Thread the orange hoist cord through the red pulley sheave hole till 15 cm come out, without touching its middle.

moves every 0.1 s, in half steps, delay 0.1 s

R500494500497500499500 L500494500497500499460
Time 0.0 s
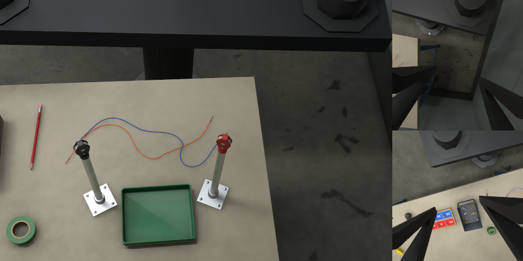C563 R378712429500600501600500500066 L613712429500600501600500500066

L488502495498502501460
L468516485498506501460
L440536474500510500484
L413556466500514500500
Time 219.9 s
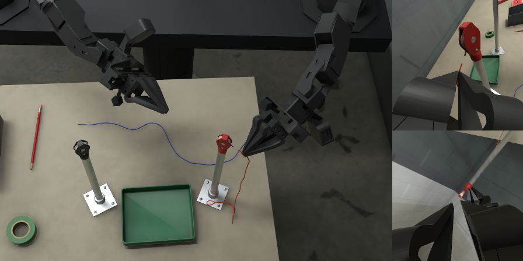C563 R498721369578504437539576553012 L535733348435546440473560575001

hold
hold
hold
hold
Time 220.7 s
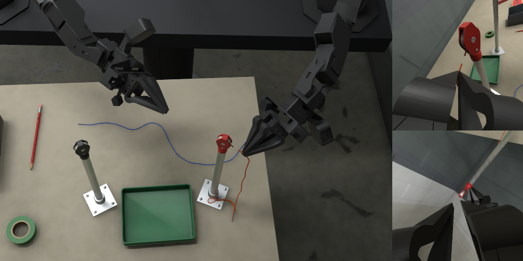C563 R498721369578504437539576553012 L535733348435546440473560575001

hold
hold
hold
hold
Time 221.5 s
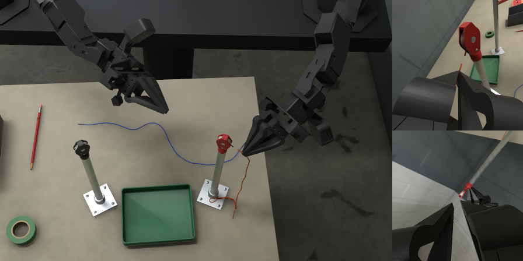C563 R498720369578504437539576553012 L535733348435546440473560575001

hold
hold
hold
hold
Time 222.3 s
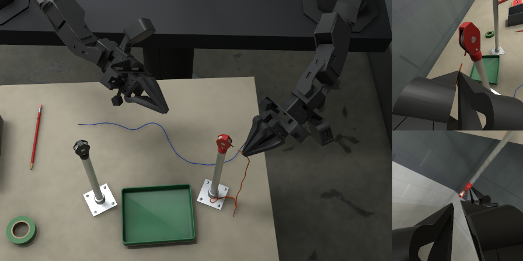C563 R498720369578504437539576553012 L535733348435546440473560575001

hold
hold
hold
hold
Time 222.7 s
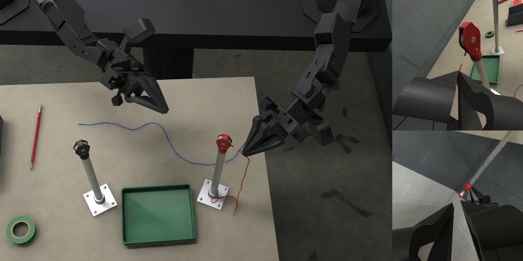C563 R498720369578504437539576553012 L535733348435546440473560575001

hold
hold
hold
hold
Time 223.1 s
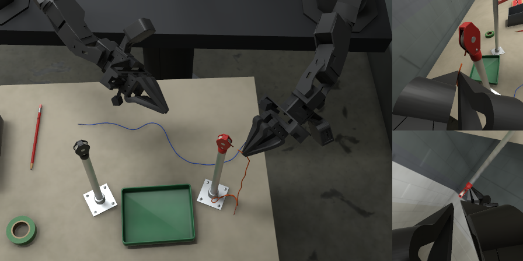C563 R498720369578504437539576553012 L535733348435546440473560575001

hold
hold
hold
hold
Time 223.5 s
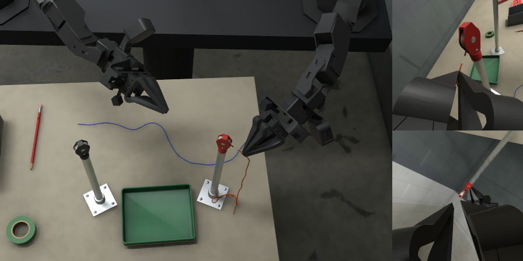C563 R498720369578504437539576553012 L535733348435546440473560575001

hold
hold
hold
hold
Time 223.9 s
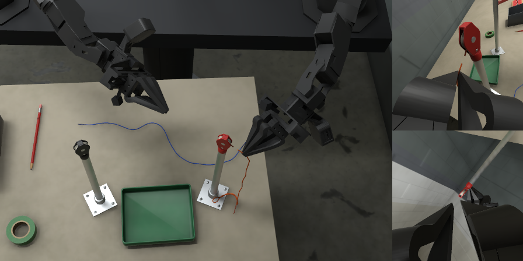C563 R498720369578504437539576553012 L535733348435546440473560575001

hold
hold
hold
hold
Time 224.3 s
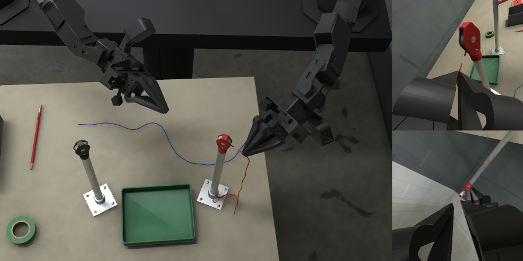C563 R498720369578504437539576553012 L535733348435546440473560575001

hold
hold
hold
hold
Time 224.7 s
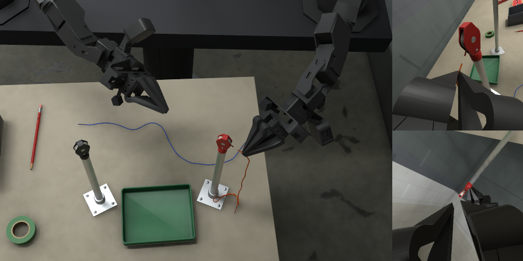C563 R498720369578504437539576553012 L535733348435546440473560575001

hold
hold
hold
hold
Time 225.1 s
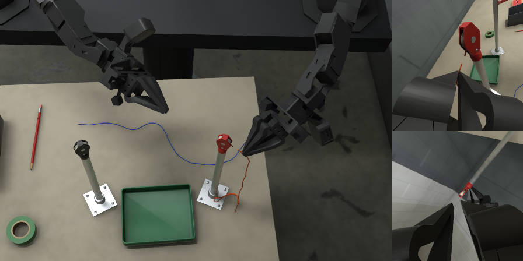C563 R498720369578504437539576553012 L535733348435546440473560575001

hold
hold
hold
hold
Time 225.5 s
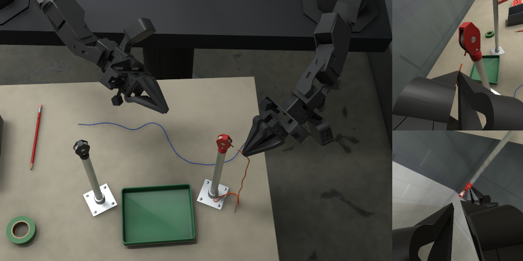C563 R498720369578504437539576553012 L535733348435546440473560575001

hold
hold
hold
hold
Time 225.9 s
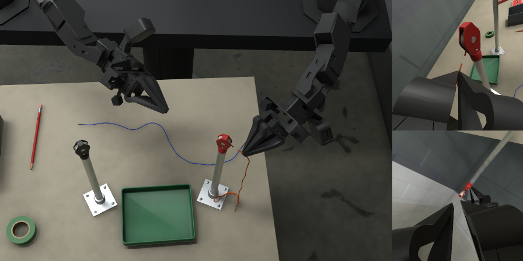C563 R498720369578504437539576553012 L535733348435546440473560575001

hold
hold
hold
hold
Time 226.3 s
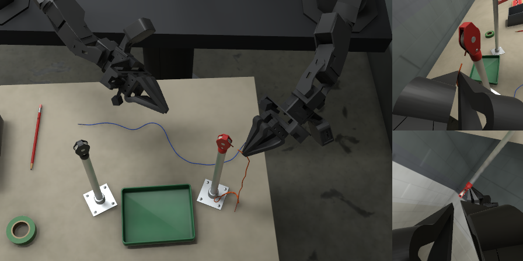C563 R498720369578504437539576553012 L535733348435546440473560575001

hold
hold
hold
hold
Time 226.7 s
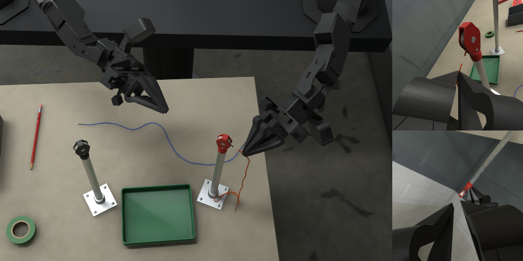C563 R498720369578504437539576553012 L535733348435546440473560575001

hold
hold
hold
hold
